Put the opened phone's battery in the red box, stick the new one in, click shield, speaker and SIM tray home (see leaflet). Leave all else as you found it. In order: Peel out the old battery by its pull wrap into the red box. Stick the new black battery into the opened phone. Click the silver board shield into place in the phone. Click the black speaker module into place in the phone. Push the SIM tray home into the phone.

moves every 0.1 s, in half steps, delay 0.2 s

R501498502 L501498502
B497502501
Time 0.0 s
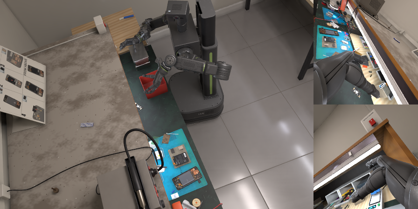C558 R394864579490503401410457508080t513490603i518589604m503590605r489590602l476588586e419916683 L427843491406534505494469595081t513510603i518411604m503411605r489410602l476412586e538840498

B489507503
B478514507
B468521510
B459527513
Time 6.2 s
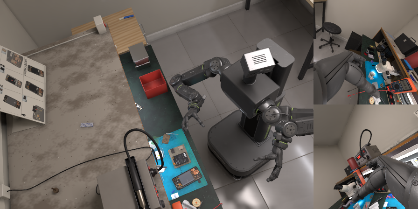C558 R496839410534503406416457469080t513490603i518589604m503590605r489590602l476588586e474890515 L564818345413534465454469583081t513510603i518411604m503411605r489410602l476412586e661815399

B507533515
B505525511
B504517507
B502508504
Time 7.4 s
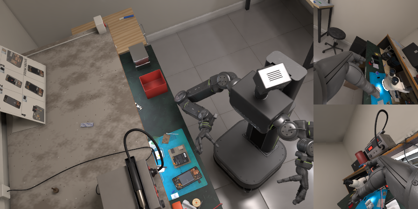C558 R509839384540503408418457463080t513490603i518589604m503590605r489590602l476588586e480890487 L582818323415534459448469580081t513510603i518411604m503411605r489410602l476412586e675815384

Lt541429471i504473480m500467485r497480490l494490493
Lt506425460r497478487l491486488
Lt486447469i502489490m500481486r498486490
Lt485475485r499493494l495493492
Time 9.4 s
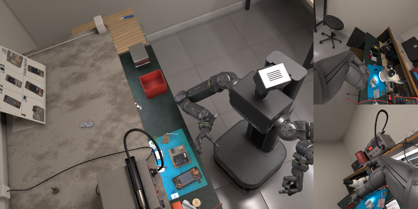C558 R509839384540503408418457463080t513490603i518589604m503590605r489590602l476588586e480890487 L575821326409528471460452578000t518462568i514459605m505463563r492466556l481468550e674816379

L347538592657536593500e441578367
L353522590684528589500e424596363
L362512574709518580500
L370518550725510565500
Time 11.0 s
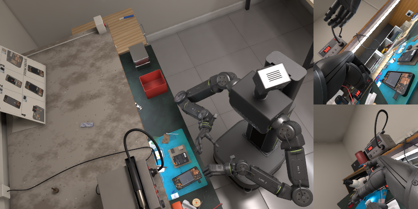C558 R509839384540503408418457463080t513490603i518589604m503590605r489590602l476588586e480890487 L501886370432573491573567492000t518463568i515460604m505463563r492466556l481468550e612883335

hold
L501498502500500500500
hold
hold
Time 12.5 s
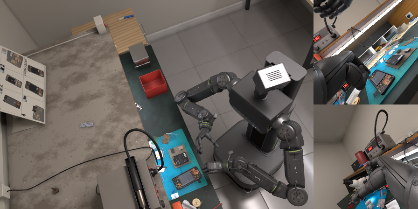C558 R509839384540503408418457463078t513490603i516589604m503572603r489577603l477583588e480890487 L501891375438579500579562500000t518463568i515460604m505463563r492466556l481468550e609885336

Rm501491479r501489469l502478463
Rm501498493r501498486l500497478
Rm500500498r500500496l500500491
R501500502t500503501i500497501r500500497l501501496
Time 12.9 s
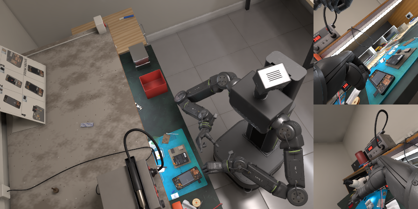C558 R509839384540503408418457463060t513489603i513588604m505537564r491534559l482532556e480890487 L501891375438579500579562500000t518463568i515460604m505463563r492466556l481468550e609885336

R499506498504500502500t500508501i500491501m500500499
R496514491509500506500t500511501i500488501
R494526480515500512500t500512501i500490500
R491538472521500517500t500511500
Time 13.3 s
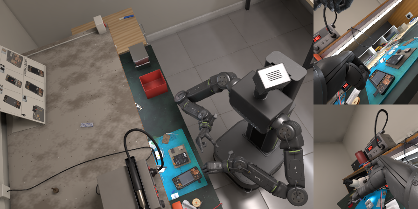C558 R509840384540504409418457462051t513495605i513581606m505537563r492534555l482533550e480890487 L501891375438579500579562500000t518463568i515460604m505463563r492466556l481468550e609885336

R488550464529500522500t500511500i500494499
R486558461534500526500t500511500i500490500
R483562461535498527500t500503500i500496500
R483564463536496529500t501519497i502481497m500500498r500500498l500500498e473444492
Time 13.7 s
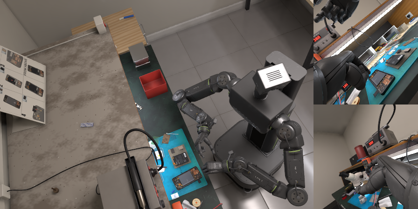C558 R507847378539520410423454456033t513508605i513571606m505536562r492534555l482533550e477886487 L501891375438579500579562500000t518463568i515460604m505463563r492466556l481468550e609885336

R483564468536494529500t500501500i500497500m499500500r500499500l500499500e475442490
R485564469536492529500i500498500m500500501r500500501e475442488
R485564474536490529500t499495501i498506501m500500501r500500501l500500501
R483562475533488528500i499503500
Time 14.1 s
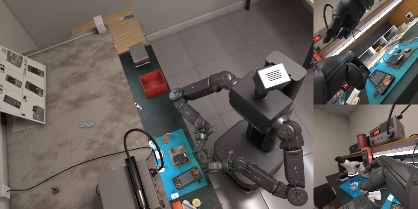C558 R504859372536544418432452445016t513519604i514559605m505536562r492533555l482533550e473878485 L501891375438579500579562500000t518463568i515460604m505463563r492466556l481468550e609885336

R481558482533486528500
R478554486530482528500
R476550492528478527500t497495500
R475546495523472528500t495490501
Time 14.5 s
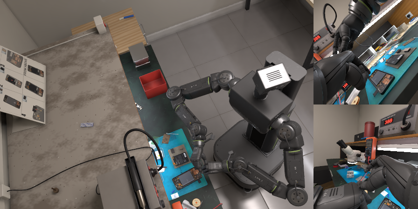C558 R501870368532565431444454431016t516522604i513564605m505536563r492534555l482533550e470869482 L501891375438579500579562500000t518463568i515460604m505463563r492466556l481468550e609885336

R471538500520468527500t497487501
R469534504518466527500t498486501e491412497
R467532505518466527500t499485501e495402489 L501496502e496494498
R467530505518464527500t500487500e501394480 Le496496498
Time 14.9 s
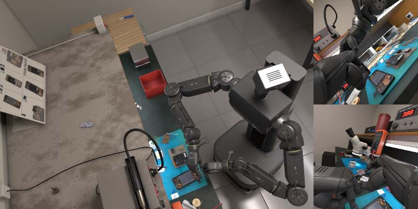C558 R495879367530579447464458417016t512522604i513564605m505536562r492534555l482533550e468858482 L501891376438578500578562500000t518463568i515460604m505464562r492466556l481468550e609886336

R464528504518466527500t501499500
R461526502518468527500t502505500
R463526503517466525500
R468528502517464525500t501504500
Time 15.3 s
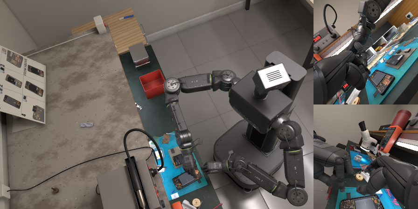C558 R489885369527589462489464407028t511509604i513564605m505536562r492534555l482533550e467841479 L501891376438579500579562500000t518463568i515460604m505463563r492466556l481468550e609885336

R472530504517462525500
R470530505518464527500
R469530504518464527500
R469530504517464525500
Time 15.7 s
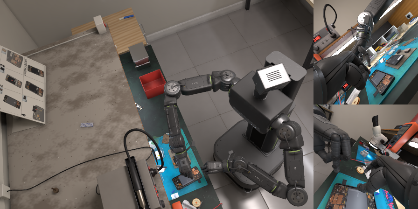C558 R483890369519595476513474404023t513514604i513564605m505536562r492534555l482533550e467843475 L501891376438579500579562500000t518463568i515460604m505463563r492466556l481468550e609885336

R471528503515468523500
R476524504513472520500
R482516502509478518500
R488512503506486513500
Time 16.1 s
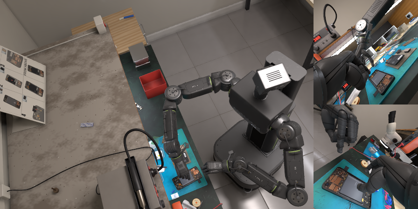C558 R477895370509599489535487407023t513514604i513564605m505536562r492534555l482533550e468847470 L501891376438579500579562500000t518463568i515460604m505463563r492466556l481468550e609885336

hold
hold
hold
R501498502500500500500
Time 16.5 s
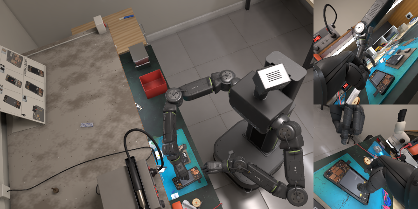C558 R475898370503600493544493410023t513514604i513564605m505536562r492534555l482533550e469848466 L501891376438579500579562500000t518463568i515460604m505463563r492466556l481468550e609885336

hold
R501500502 L497504502
R502508503504500502500 L477520508498496501500
R502516506508500504500e501492487 L454540514499492503500
R503524508511500505500 L434558520501488504500
R503528508512500507500 L428566521501486504500
R506530508513500506500 L437564520501486504500
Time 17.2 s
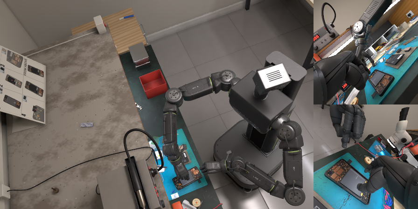C558 R475899371502600496544495410023t513514604i513564605m505536562r492534555l482533550e469848466 L497894376438578499578562501000t518463568i515460604m505463563r492466556l481468550e606888338

R506528508513500506500 L451558516498490504500
R504524507511500505500 L473546510
R503520505508500504500 L489538505
R502518503 L499530503
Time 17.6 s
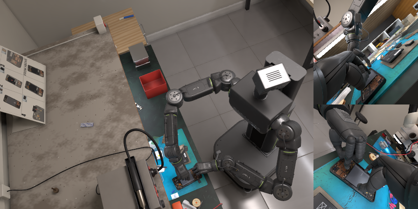C558 R475904372499600503544503410023t513514604i513564605m505536562r492534555l482533550e470847463 L486905379437577494577564507000t518463568i515460604m505463563r492466556l481468550e597899347

R502514503 L501528502
R501510502 L501524502
R501508502 L501524502
R499506506 L500524500
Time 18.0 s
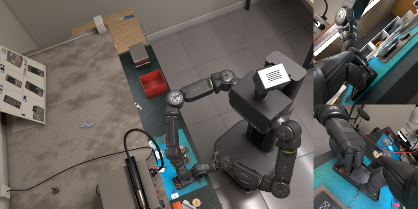C558 R475908373497600506544507410023t513514604i513564605m505536562r492534555l482533550e470848462 L484910380436576493576564507000t518463568i514460605m505463563r492466556l481468550e597903351

R494504509t500503500i500496500
R492502513t500505500i500495500 Li501505499
R492502513 L494520499501498497500t500502501
Rt500504500i500494500 Li501506498
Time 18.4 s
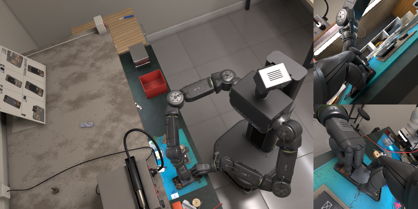C558 R475908373497600506544507410023t513515604i512564605m505536562r492534555l482533550e470849463 L485911380435576493575565507000t518461567i514455606m505463563r492466556l481468550e598903351

R494502506t500504500i500494500 Lt500503501
R496502505t500504500i500494500
R496502505t500504500i501494500 Lt500503502i501508498
R496502505t500504500i501494500
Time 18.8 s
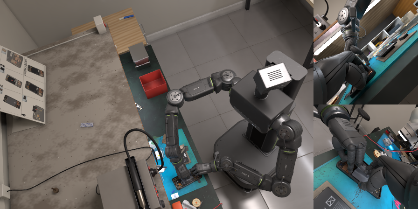C558 R475908375497600506544507410015t513520604i512559606m505536562r492534555l482533550e470849464 L485911380435576493575565508000t518462567i514455606m505463563r492466556l481468550e598904352

Rt500504500i501493500 Lt500503502
Rt500504500i501493500 Li502510497
Rt500504500i501493500 Lt500503502
Rt500505500i501493500 Li502510496
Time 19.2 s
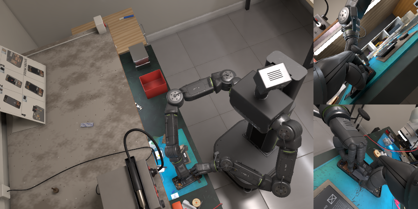C558 R474908375497600506544507410007t513525605i513552606m505536562r492534555l482533550e470849465 L485911380435576493575565508000t518462567i514456606m505463563r492466556l481468550e598903351

Rt500505500i501493499 L497522499t500503502i502511496
Rt500505500i501493498
R498502501t500505500i501494498 L497522499i501511496
Rt499506500i500496499 Lt499504502i501513495
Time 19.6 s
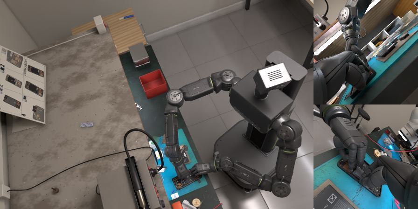C558 R474908376497600506544507410000t513530605i514545606m505536562r492534555l482533550e470849465 L485911380435576493575565508000t518463567i515456606m505463563r492466556l481468550e598903351

Rt500507499
Rt500508499
Ri500498499
Rt500510497i501493498m500500499r500500499l500500499
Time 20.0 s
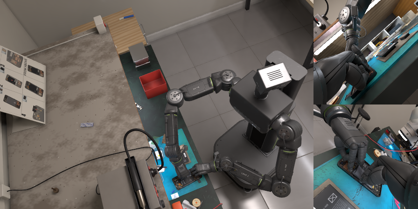C558 R474908376497600506544507410000t513532606i514542605m505536562r492534555l482533550e470849465 L485911379435576493575565508000t518463567i519458606m505463563r492466556l481468550e598903351

Rt501515494i502488495m500500497r500500497l501500498 Lt499502502
Rt501516494i502487495 Li496512495
Rm500500497l501500498 Li496512495
Rm500500497r500500498l501500498
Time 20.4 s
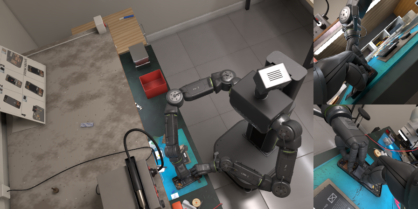C558 R474909376497600507544507410000t512535605i514542605m505536561r492534554l482533550e470849465 L485911379435576493575565509000t518464568i521458605m505463563r492466556l481468550e598903351

Ri502487495r500500498 Lt499501501i495513494
Rm500500497r500500498l500500498
Rt503515495r500500498l500500498
R498500501m500500497r500500498 Li503515494
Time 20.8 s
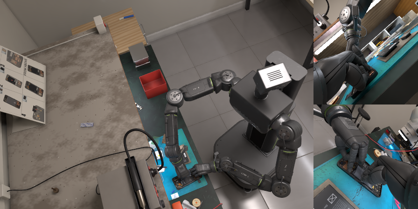C558 R474909376497600506544507410000t511535605i515542605m505536558r492534552l483533547e470849465 L485911379435576493575565509000t517464568i520458605m505463563r492466556l481468550e598903351

Rr500500498l500500498
Rm500500498r500501498
Rm500501498l500501498 Lt501501501
hold
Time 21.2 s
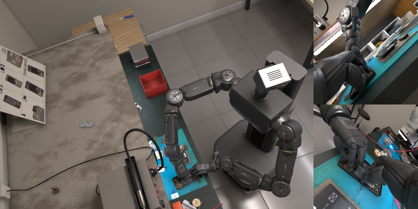C558 R474909376497600506544507410000t511535605i514541605m505537554r492533549l482533545e470849465 L485911380435576493575565508000t517463567i514458605m505463563r492466556l481468550e597903351

Rt503516495m500501499r500501499
Rt503516494i502486494l500501500 Lt502501502i504515493
R498500501494500499500t504523490i504480490r499501499l500501500
R497500502487500494500t505524490i504479489r499501499 Li505516493
R498500504478500488500t505524490i503479489 Lt501501501
R497500507467500483500e490538547
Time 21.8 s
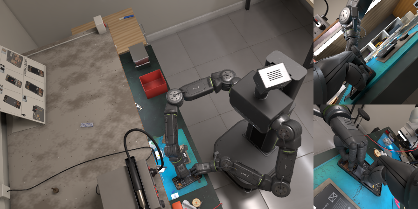C558 R474909376497600505544505410000t509537604i515541605m505538552r492535547l482535543e470849465 L485911380435576493575565508000t518463568i514458605m505463563r492466556l481468550e597903351

R497500507462500479500 Li505517492
R496500508460500479500
R496500508460500479500 Lt500501501
R496500508458500480500 Li506518492
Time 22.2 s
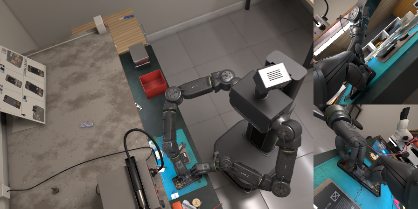C558 R474908376507599486543484411000t507543602i516532602m505539552r491536547l482535543e468854472 L485911380435576493575565508000t519463568i514458605m505463563r492466556l481468550e598903351

R496500508458500480500
R496500505460500479500 Lt499502501i506518491
R496500505462500479500t505495502i498510503m500499501r500500501 Li506517492
R496500505465500483500t505494502i498510504m500498505r500499504l501499503e520560523
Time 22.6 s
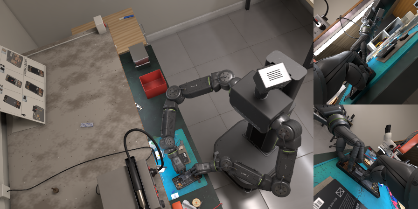C558 R474908377518591463540458418000t507543602i516532601m505539552r491536547l482535543e469866481 L485911380435576493575565508000t518463568i514459605m505463563r492466556l481468550e598903352

R498500504472500487500t506497500i500506503m500498507r500499505l501498504 Li506518491
R498496501t506499500m500498505 Lt499501501
R501492497t505498501i500504502
R501490497t504494502i499508503m500500502r500500502l500500502
